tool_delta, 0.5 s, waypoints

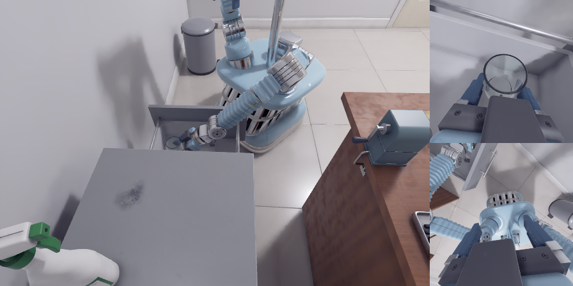R 23 371 923, 0 100 0, -65 0 76, 94. L -202 834 607, -81 59 -4, -5 0 100, 70. Camera 877, -3 79 61, 100 4 0

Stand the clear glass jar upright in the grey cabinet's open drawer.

R500500500500500500500 L500500500501500499524
